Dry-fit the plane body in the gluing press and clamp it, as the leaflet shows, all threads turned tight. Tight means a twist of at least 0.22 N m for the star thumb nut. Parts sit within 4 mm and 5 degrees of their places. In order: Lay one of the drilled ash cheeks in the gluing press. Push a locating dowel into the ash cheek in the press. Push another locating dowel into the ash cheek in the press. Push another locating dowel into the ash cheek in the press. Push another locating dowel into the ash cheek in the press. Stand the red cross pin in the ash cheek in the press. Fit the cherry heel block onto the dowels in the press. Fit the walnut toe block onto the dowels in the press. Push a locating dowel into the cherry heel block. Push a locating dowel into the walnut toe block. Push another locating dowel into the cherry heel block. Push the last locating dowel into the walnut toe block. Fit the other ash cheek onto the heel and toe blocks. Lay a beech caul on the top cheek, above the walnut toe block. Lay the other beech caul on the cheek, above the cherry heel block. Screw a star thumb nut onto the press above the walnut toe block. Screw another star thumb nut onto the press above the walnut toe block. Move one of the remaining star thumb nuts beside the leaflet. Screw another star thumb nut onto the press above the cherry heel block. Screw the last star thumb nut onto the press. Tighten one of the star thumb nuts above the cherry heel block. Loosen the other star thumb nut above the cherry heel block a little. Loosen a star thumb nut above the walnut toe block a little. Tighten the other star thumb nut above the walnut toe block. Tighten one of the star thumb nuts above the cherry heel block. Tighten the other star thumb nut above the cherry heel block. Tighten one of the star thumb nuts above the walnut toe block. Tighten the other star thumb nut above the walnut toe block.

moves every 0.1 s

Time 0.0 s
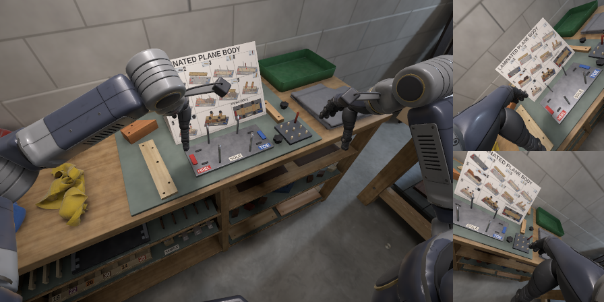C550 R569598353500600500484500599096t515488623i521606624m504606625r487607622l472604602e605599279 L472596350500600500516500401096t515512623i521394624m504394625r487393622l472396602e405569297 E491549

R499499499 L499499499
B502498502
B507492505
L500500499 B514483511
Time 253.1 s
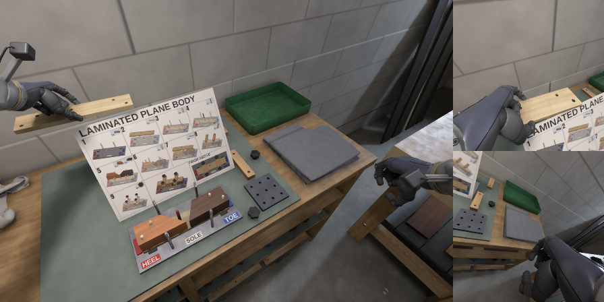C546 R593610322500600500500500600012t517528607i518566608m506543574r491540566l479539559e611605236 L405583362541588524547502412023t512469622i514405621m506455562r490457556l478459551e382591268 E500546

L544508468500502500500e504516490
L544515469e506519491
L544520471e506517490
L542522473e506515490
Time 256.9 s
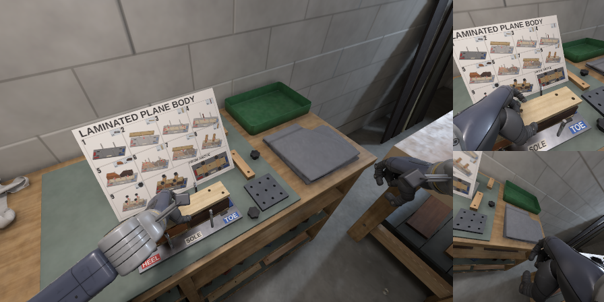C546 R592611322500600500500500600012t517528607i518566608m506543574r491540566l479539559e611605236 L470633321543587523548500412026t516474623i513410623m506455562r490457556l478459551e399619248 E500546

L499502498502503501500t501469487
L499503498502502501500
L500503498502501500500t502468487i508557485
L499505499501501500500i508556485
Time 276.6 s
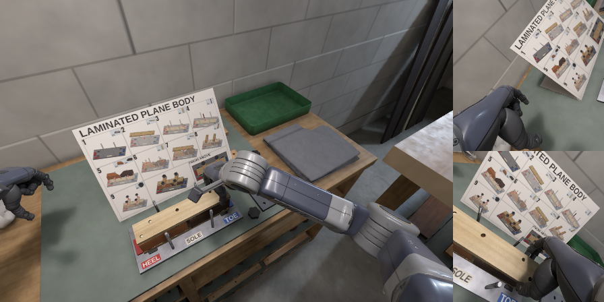C546 R491634337500600500450500587050t515511624i524576625m507576625r490540560l479540554e577606295 L384616320500600500500500400044t515494624i515413625m506456574r490460566l479461559e380591221 E500546

hold
hold
R500500499r500501499l500501499
R499500500
R499500500
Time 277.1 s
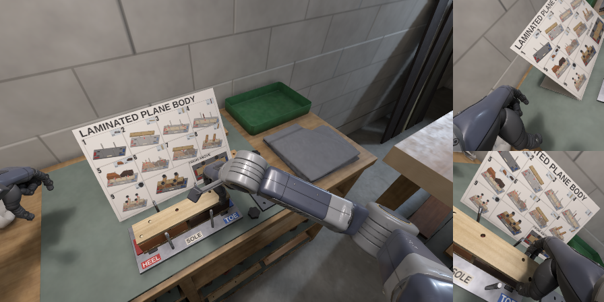C546 R490634337500600500450500587050t515511624i524576625m507576625r490541557l478541552e577606296 L384616320500600500500500400044t515494624i515413625m506456574r490460566l479461559e380591221 E500546

R499500501i498485497r499501499l500501499
R499501501
R499501501
R501501500
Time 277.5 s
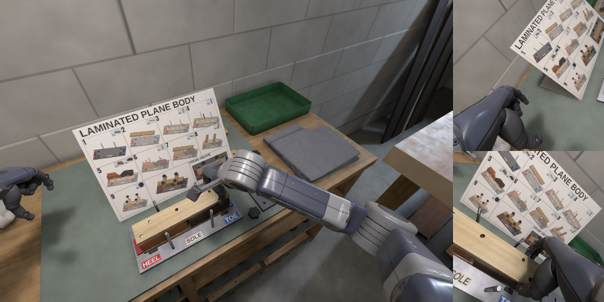C546 R490634338500600499450500587050t514511624i524576625m507576625r490542556l478542551e576606296 L384616320500600500500500400044t515494624i515413625m506456574r490460566l479461559e381591221 E500546

R503501499
R503502498
R502502497
R500502497
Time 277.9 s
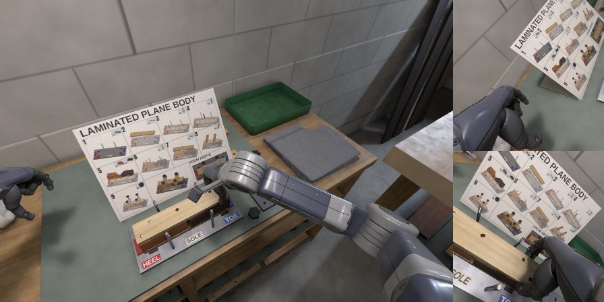C546 R490635338500600500450500587050t514511624i523576625m507576625r490542556l478542551e577607295 L384616320500600500500500400044t515494624i515413625m506456574r490460566l479461559e381591221 E500546

R499502498
Rt504531494r500501500
R501502499
hold
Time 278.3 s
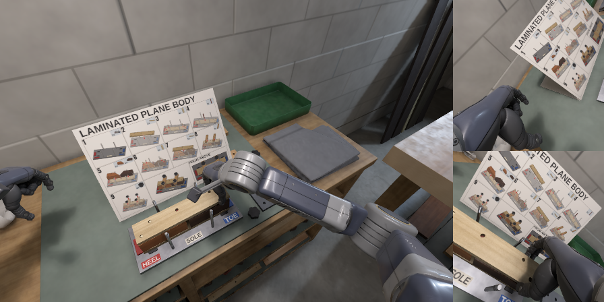C546 R490635338500600500450500587050t514511624i523576625m507576625r490542556l478542551e576607296 L384616320500600500500500400044t515494624i515413625m506456574r490460566l479461559e380591221 E500546

hold
hold
hold
R501501499e502498501
R500503499
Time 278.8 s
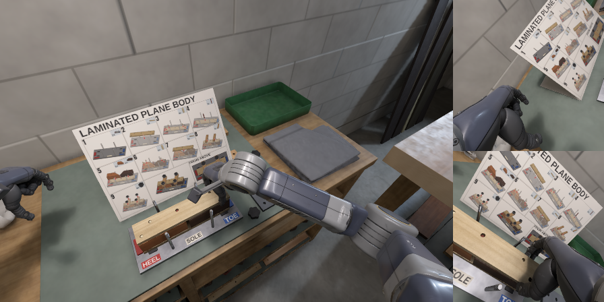C546 R490636338500600500450500586050t515511624i523576625m507576625r490543556l478542551e577607295 L384616320500600500500500400044t515494624i515413625m506456574r490460566l479461559e380591221 E500546

R500503499
R501503498
R501503498
R500502499
